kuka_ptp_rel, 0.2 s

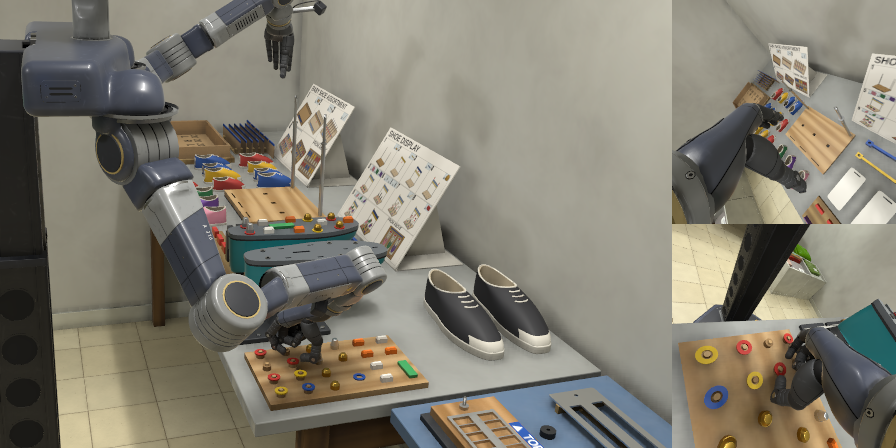R joints 57 48 -88 81 85 -97 -108, 359 -191 14, -2 3 -100, -69 73 4, 17, tips 17 24 107, 17 70 108, 6 43 74, -9 40 66, -21 39 60. L joints 56 100 -57 54 43 -104 53, 539 559 429, -1 0 -100, -34 -94 0, 96, tips 15 12 123, 21 -106 124, 4 -106 125, -13 -107 122, -28 -104 102. Torso joints 644. Base. Camera -42 -1451 753, 33 88 -33, 94 -33 6

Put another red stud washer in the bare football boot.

R: PTP_REL {A1 -0.17, A2 -0.56, A3 -0.33, A4 -0.98, A5 -0.57, A6 0.62, A7 -0.83}
R: GRIP(17.9)
